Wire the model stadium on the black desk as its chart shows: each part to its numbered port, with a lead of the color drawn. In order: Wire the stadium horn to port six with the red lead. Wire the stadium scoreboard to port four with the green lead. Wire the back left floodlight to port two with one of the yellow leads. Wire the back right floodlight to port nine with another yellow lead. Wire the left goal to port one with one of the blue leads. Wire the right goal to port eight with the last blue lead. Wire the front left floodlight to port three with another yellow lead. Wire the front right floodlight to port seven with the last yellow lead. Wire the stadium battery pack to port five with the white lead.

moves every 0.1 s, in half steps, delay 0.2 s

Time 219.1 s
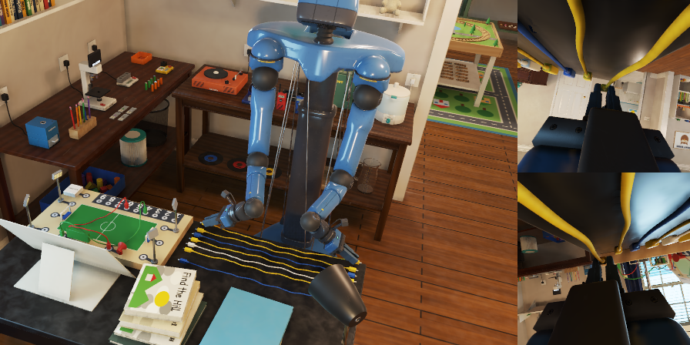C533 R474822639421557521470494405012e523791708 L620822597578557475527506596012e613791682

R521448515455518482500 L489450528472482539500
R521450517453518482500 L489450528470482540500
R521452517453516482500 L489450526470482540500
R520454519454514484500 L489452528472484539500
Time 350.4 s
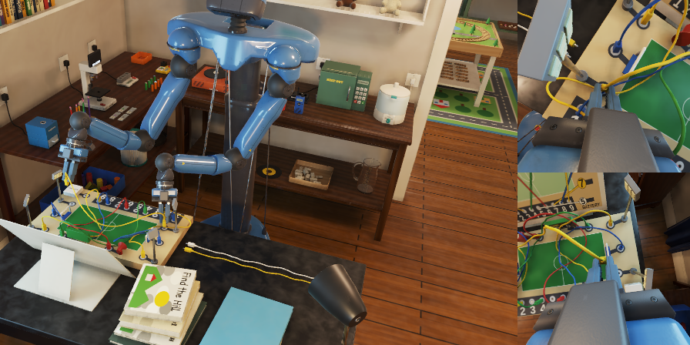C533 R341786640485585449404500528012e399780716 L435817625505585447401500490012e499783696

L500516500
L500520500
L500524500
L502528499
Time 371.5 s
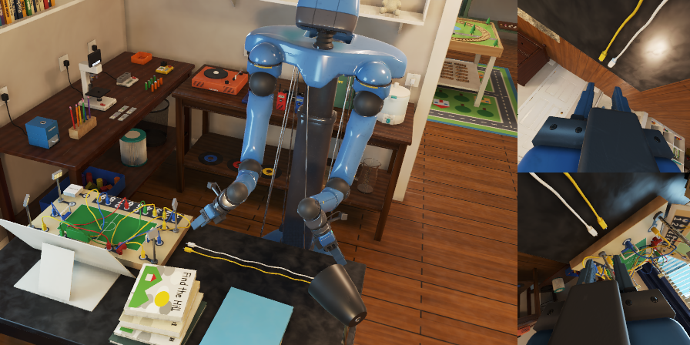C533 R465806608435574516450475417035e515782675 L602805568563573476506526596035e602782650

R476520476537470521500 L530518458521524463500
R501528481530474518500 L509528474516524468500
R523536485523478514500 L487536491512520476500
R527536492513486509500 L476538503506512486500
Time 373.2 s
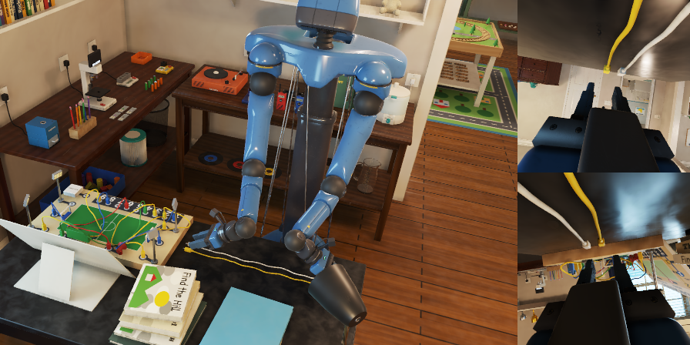C533 R464820602418553520476500403035e518778669 L604819560581553473532500595029e597776644

R486522502 L513522496
R488522503500502500500 L510522497500498500500
R492522502 L506522498
R496522501 L504522501
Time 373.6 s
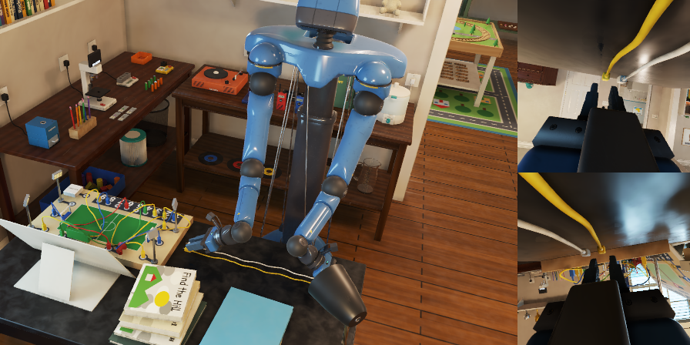C533 R461824602418553523473500404022e517777667 L607824559581553475529500596023e597775642

R499518502 L504518499
R498512501 L504512499
R498506501 L502506499
hold
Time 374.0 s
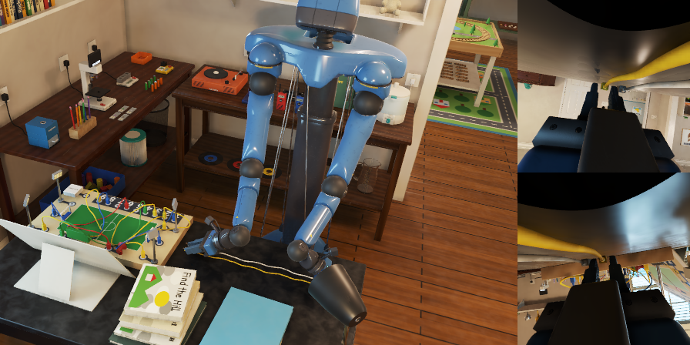C533 R460828602418553523473500404022e516775665 L608828559581553475529500596023e597774641

hold
R498504501499500498478 L500502500500500500478
hold
hold
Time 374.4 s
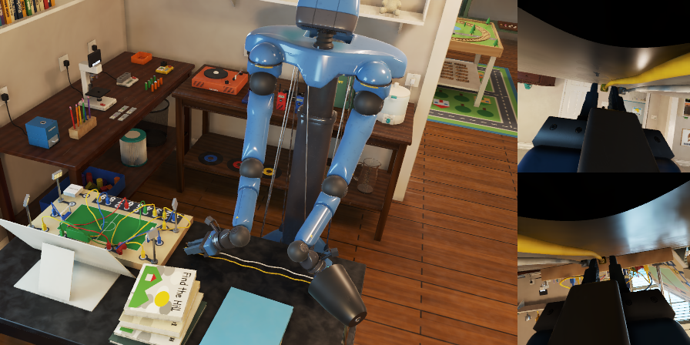C533 R460828602418553523473500404022e516775665 L608828559581553475529500596023e597773641

hold
R498504499500500500500
hold
hold
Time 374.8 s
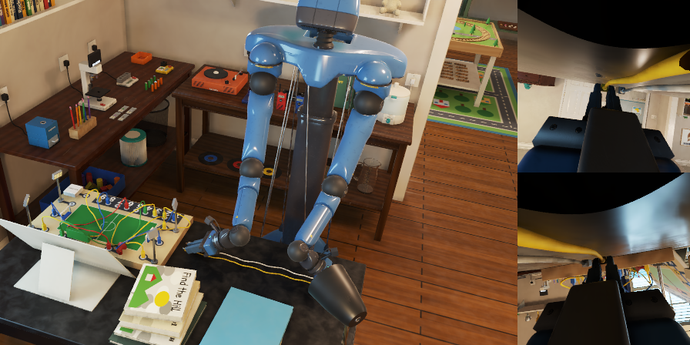C533 R460828603419553523473500404012e516775665 L608828559581553475529500596012e597773641

hold
R498498499 L499496498
R498490501 L500488500
R504476505496502499500 L500474506497498505500
R510462512488504495500 L500462515493496510500
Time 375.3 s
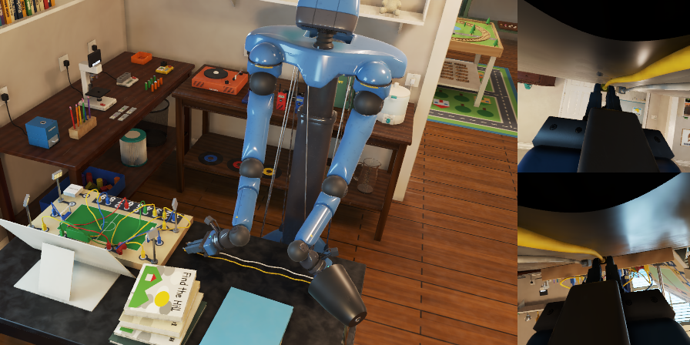C533 R460827602419553523473500404012e516776666 L608827559581553475529500596012e597774641

R519452524477508492500 L502454529485492519500
R526450534468512489500 L501452541479488527500
R532448541460516484500 L502448551475484534500
R536446544455518482500 L501444556472482539500
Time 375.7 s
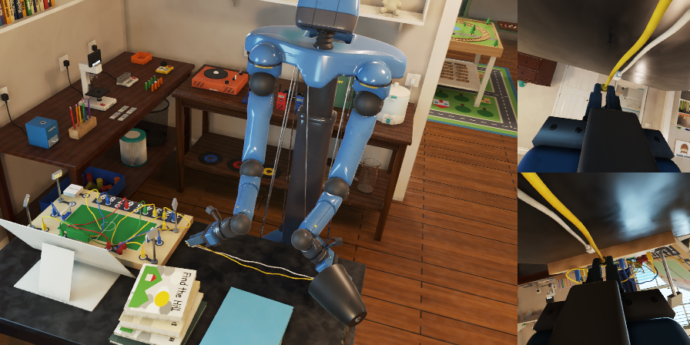C533 R464818607423562517468486406012e517783676 L608818565574562473523514596012e602782651

R536448546455518482500 L502446558472482539500
R536448546455518482500 L502448558472482539500
R535452548455518482500 L504452557472484539500
R534456553455516482500 L506456559472484539500
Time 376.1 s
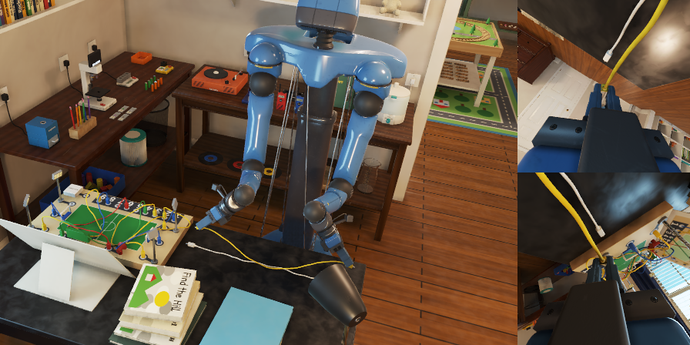C533 R472806617435576502453461421012e519790690 L608806577557575467503539592012e610790663

R534456555455516482500 L508458562472482539500
R537456556455518482500 L509456566470482540500
R535458557455518482500 L511458566472482539500
R534462555455516482500 L511462561474482539500
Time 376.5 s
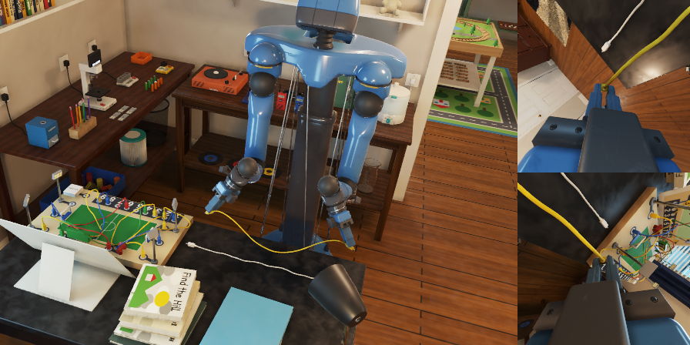C533 R480797628445581482438445444012e520795704 L609796591538581455477555580012e617795676

R527470542465514485500 L507470548480486531500
R518480526478510490500 L504480530487492520500
R508490512490504495500 L502490514493496510500
hold
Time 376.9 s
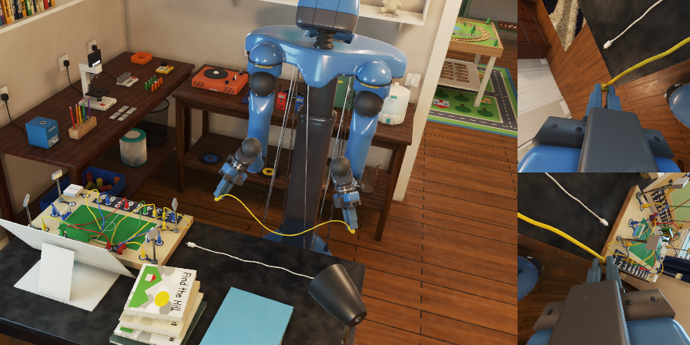C533 R486790638451580466427441466012e522797716 L611789602524580445457559568012e623797687

R499500498
hold
hold
hold
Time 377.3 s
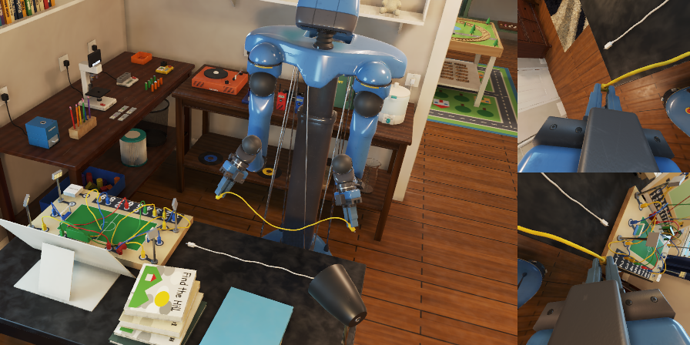C533 R486789638451580465426441467012e522797717 L611789602523580444455560567012e623797688

hold
hold
hold
hold
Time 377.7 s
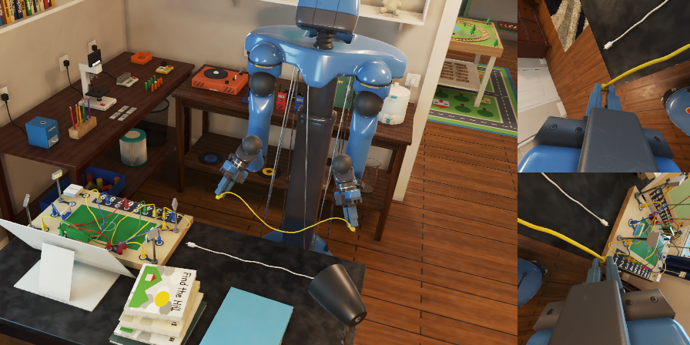C533 R486789638451580465427441467012e522797717 L611789602523580444455560567012e623797688

hold
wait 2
B500498500
B500493500
B500487500
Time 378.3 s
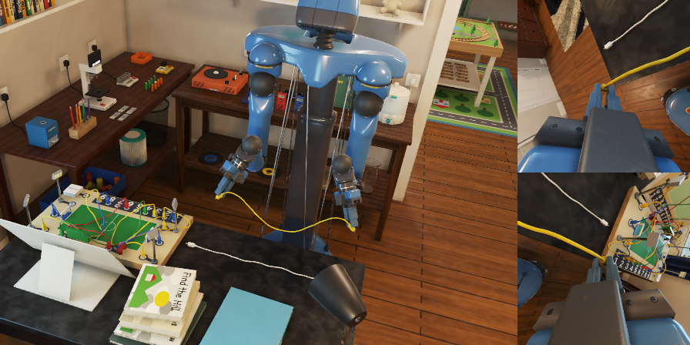C533 R486789638451580465427441467012e521797717 L611789602523580444455560567012e623797688

B500481500
B499475500
B499469500
B500464500
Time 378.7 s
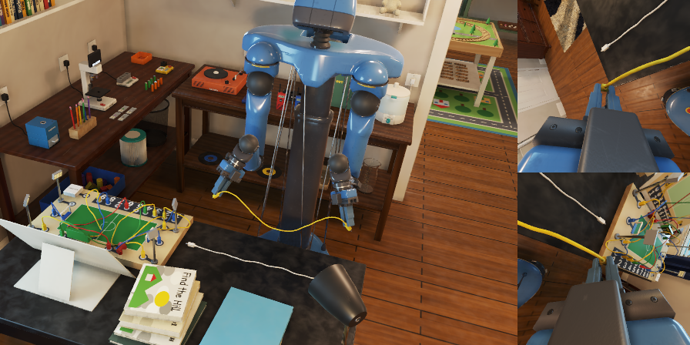C533 R480789640451580465427441467012e514797719 L605789604523580444455560567012e615797690

B500460500
B499456500
B499452500
B499447500
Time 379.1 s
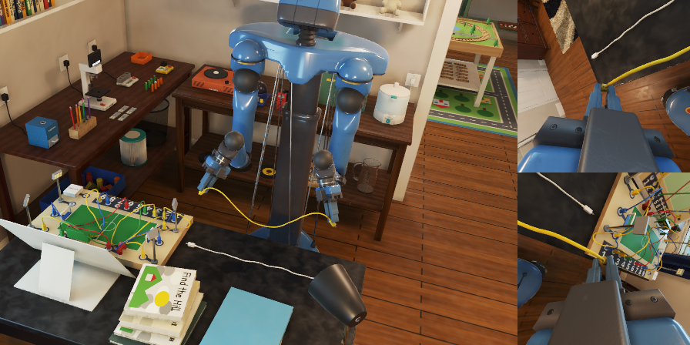C533 R464789645451580465427441467012e497797724 L589789609523580444455560567012e599797695

B499444500
B499442500
B500440500
B500438500
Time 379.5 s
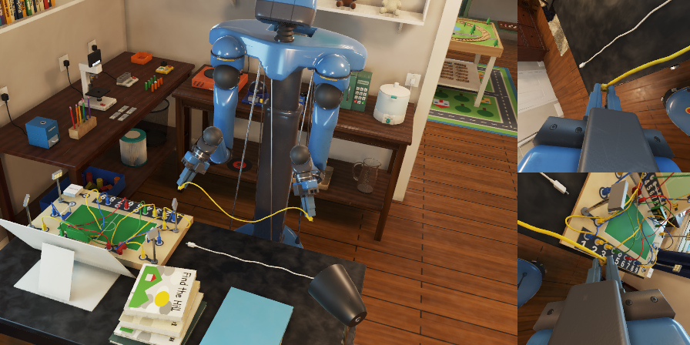C533 R442789652451580465427441467012e474797731 L567789616523580444455560567012e575797702

B499437500
B499437500
B499437501
B499438500
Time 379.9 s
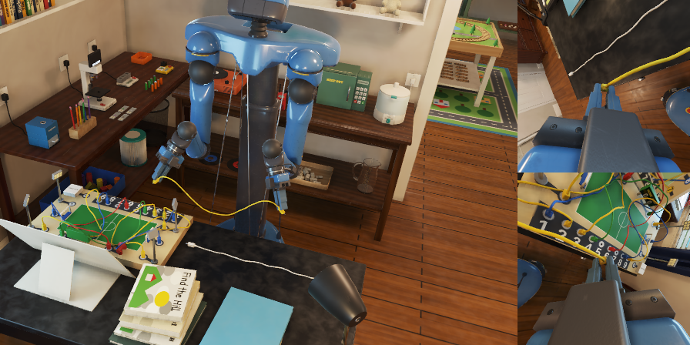C533 R415789659451580465427441467012e447797739 L540789624523580444455560567012e549797710

B499439500
B500441500
B499442500
B499445500
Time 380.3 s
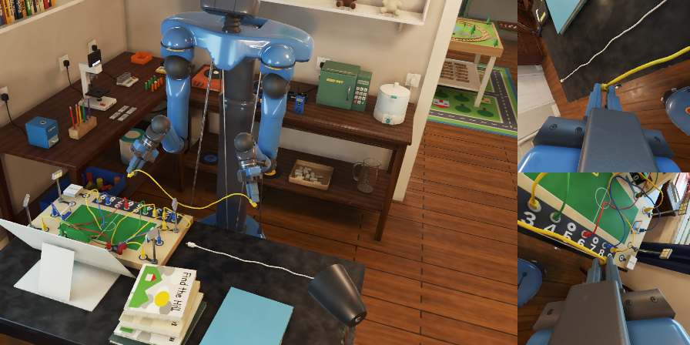C533 R389789667451580465427441467012e422797747 L514789632523580444455560567012e523797718

B499449500
B500454500
B500458500
B500462500
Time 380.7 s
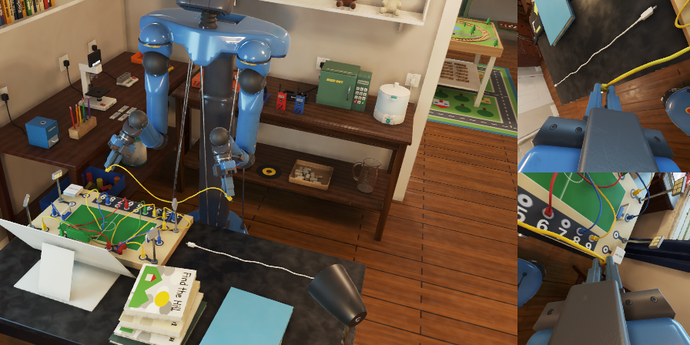C533 R366790675452580465426441467012e400797754 L491789639523580444456560567012e501797725

B499466500
B499472500
B500478500
B500484500
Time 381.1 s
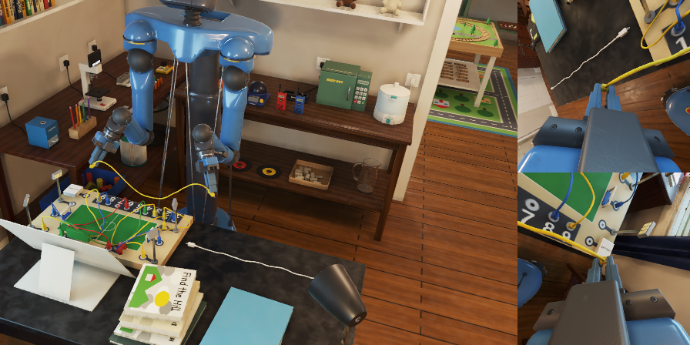C533 R351790679452580465426441467012e385797758 L476789643523580444455560567012e487797729

B500489500
hold
hold
hold
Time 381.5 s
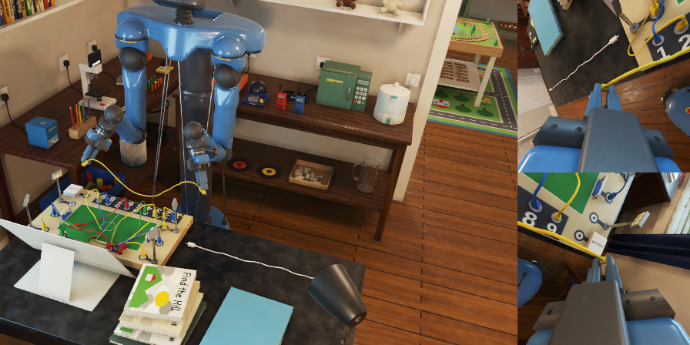C533 R345790681452580465426441467012e380797759 L470789645523580444455560567012e482797730

hold
hold
hold
R494494500497504497500 L490492501497498505500
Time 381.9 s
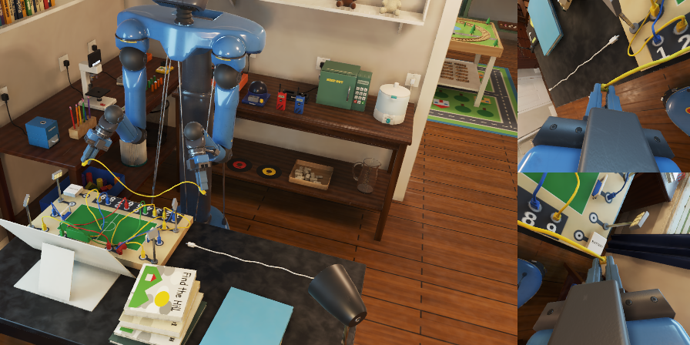C533 R345789681451580465427441467012e381797759 L471789645523580444455560567012e482797730

R487486499493508496500 L479484500495496510500
R477476498486514494500 L462474498490496515500
R468470497481518491500 L446464499488494522500
R464466498480520489500 L439460497485492527500
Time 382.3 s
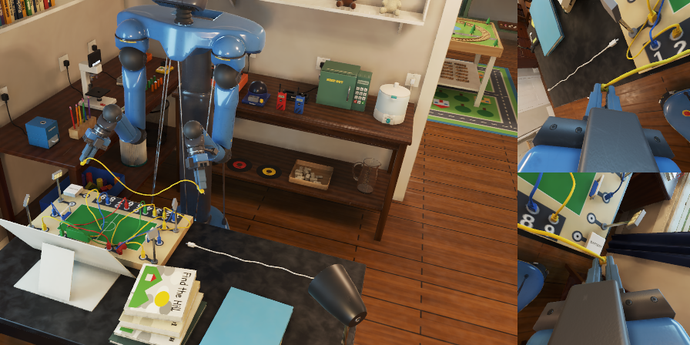C533 R343787680452580464424441472012e380797757 L467787645520579442451559564012e481797729

R463466496478520488500 L440460492485492527500
R469470492478520488500 L446468478491490527500
R473472485480522489500 L456478463498488528500
R482480474482522487500 L464488446501488527500
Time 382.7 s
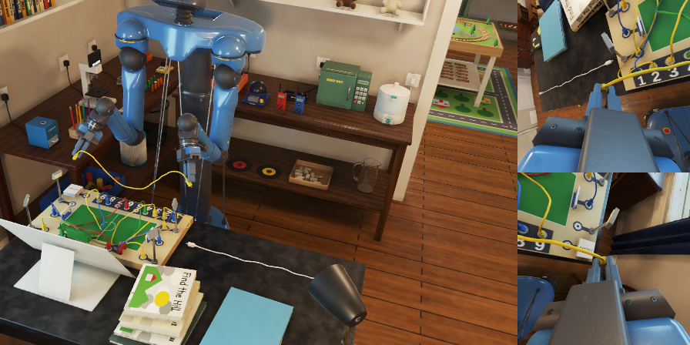C533 R335780680453578458416446494012e377796752 L454779643509575435436555554012e476796723

R493490460483520484500 L466496433505486526500
R497494455485520484500 L467498428509484524500
R501496452484522482500 L467496428512484526500
R501496452486522481500 L466496433513484523500
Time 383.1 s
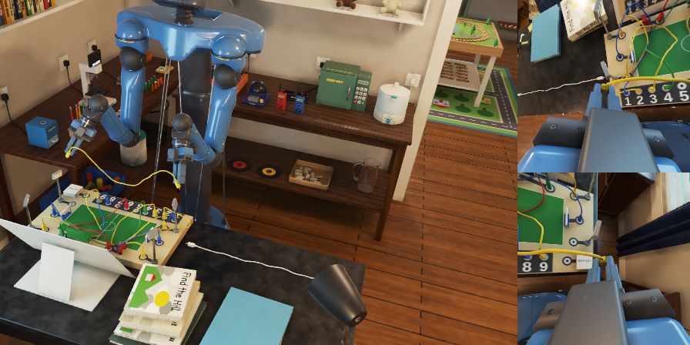C533 R332777673454577455411456515012e374794745 L446776631501578437421539548012e470792710

R501496452486520481500 L464500440512484521500
R502500456488520481500 L458512456512484521500
R505504461490520480500 L452526476512484521500
R515512471490522480500 L447536496510486522500
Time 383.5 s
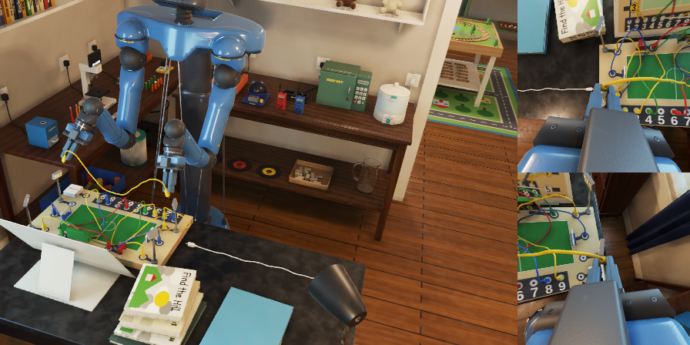C533 R332776662458579455410471533012e372791736 L438777616494583445410520540012e465785697

R520522482492522479500 L448538507506486521500
R526532488494522479500 L459530510502490516500
R529538492494522481500 L473520508501494510500
R521544494496520485500 L488510503500496506500
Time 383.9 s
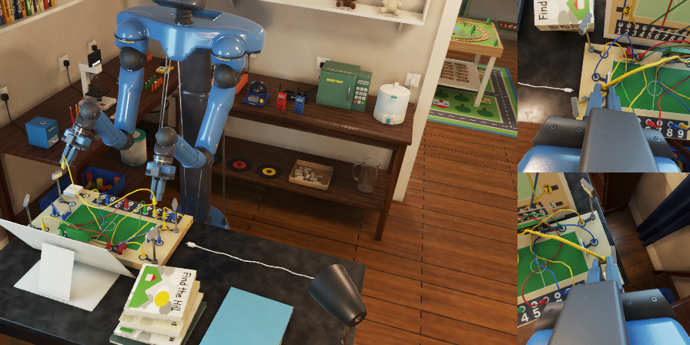C533 R335780656463582456414488550012e372791734 L427784615487585450405503530012e464786699

R511554495496516487500 L496502501
R503566497495510491500
R496574499
R492576500
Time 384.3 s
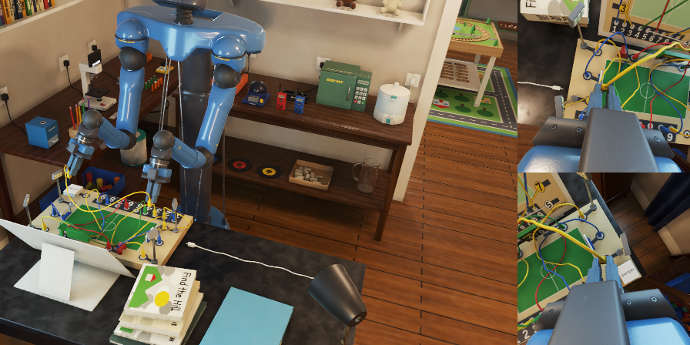C533 R339791655467585459421499561012e375793740 L424786616485585449404500528012e464786700

R492572500
R492562500
R494548500
R498530501
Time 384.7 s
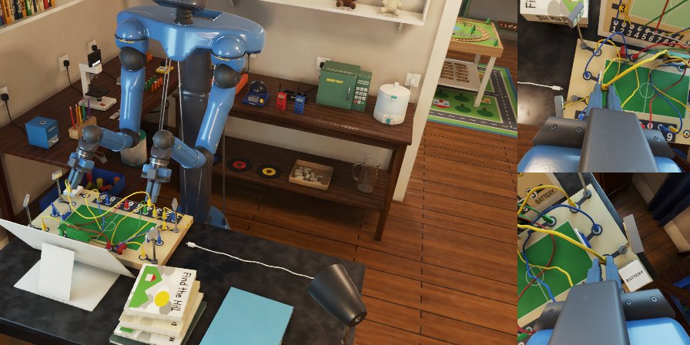C533 R338808654467585458422500562012e376795748 L424786616485585449404500528012e464786700

R501516502
L501500502
R500502500
hold
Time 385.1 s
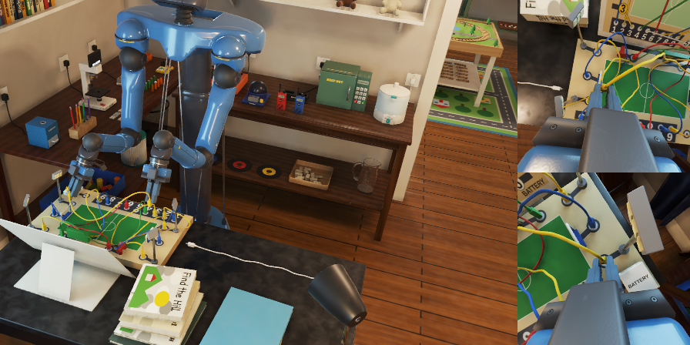C533 R337814655467585458422500562012e377795750 L424786616485585449404500528012e464786700

hold
hold
R502504499
R502510499
R502514499
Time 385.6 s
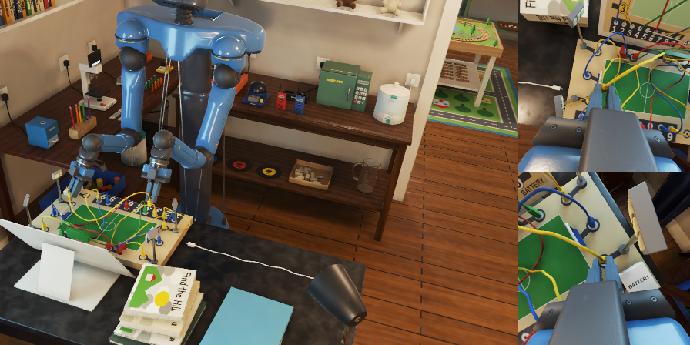C533 R337814654467585458422500562012e377795750 L424786616485585449404500528012e464787700

R502514499
R500514500
R500516500
R500516500
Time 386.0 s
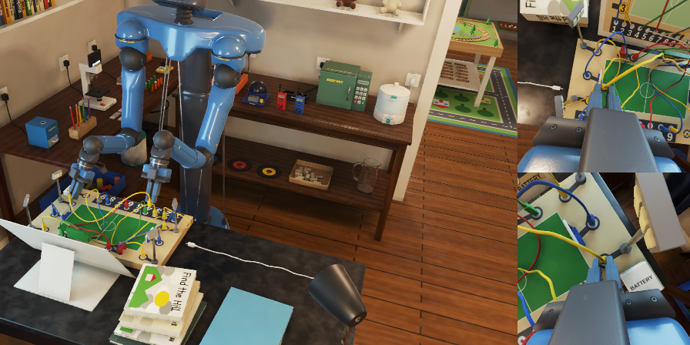C533 R337817654467585458422500562012e377796751 L424786616485585449404500528012e464787700

R500520500
R499524498
R499526498
R499524498
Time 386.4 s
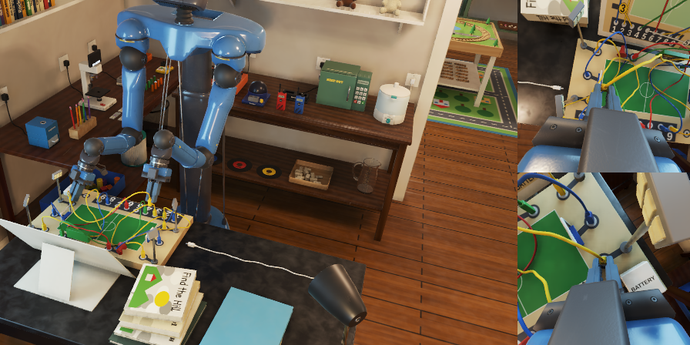C533 R337819654466584457422500562012e377796752 L424786616485585449404500528012e464786700

hold
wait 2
R500512500
R500508500
R499502498
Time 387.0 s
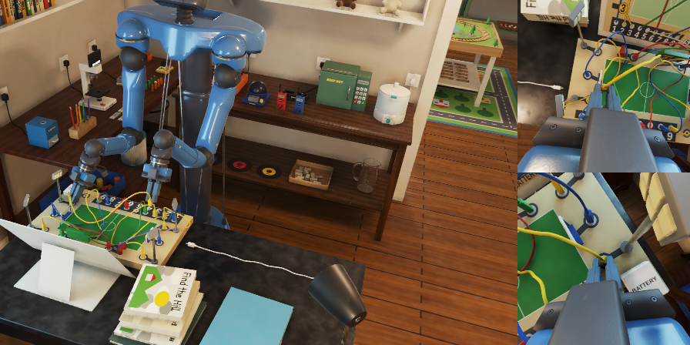C533 R337820654466584457422500562012e378796752 L424786617485585449404500528012e464787700

R499498498
R499496498
hold
hold
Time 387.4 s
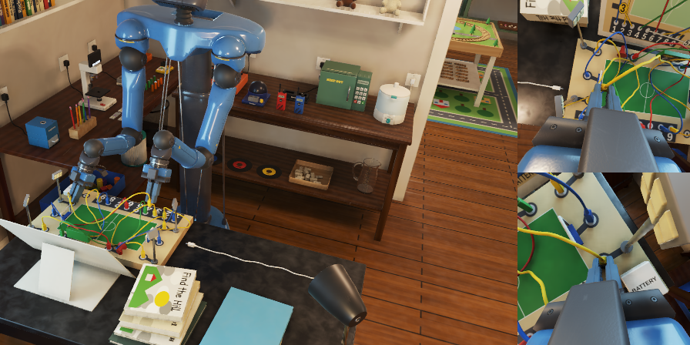C533 R337820654467585458422500562012e377796751 L424786616485585449404500528012e464787700

R500496500500500500510
hold
hold
hold
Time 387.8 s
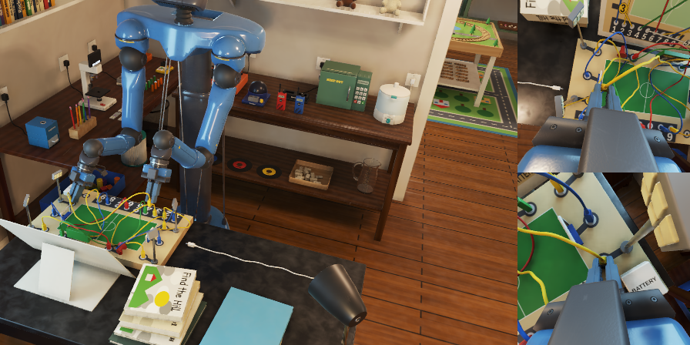C533 R337820654467585459422500562012e377796751 L424786616485585449404500528012e464787700

hold
hold
L495500505
L489504513
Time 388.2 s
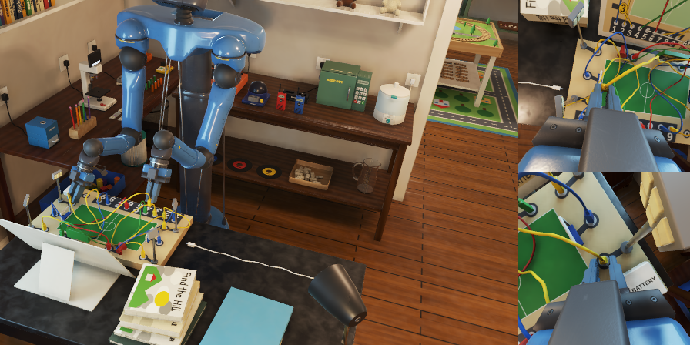C533 R337819654467585459422500562022e377796751 L424786616485585449404500528012e464787700

R502496501 L473508531
R504490505 L456514550
R507478510 L443518564
R513462515 L437520572
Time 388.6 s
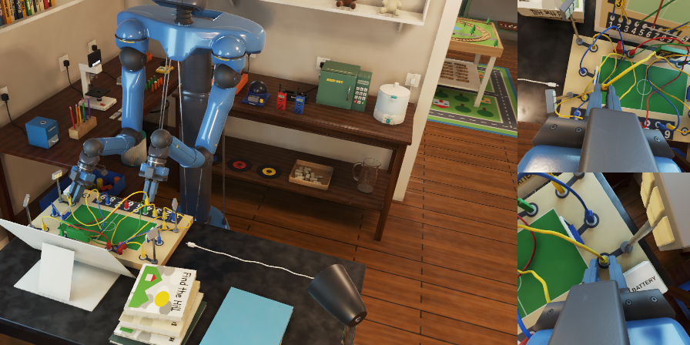C533 R338819655467585459422500562022e377796751 L418788623485585449404500528012e463788704

R517452522500500500507 L436520575
R517448529 L436520575
R518448534500498500513 L436520573
R518450543500494500500 L434522573
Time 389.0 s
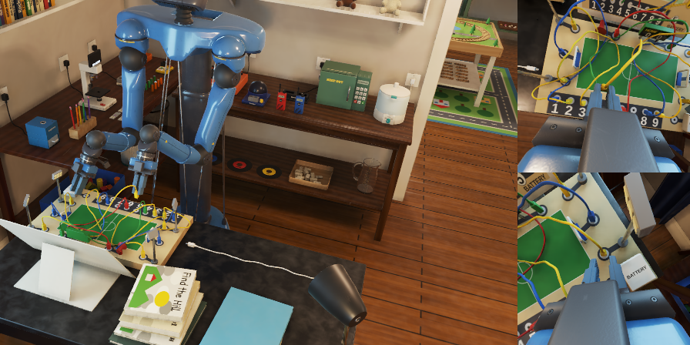C533 R341809659467585458422500562022e378796752 L404793639485585449404500528012e460790713

R518452547500486500500 L437526570
R516454549500480500500 L441530563
R512458551500474500500 L448542544
R504462549502472499500 L456556521
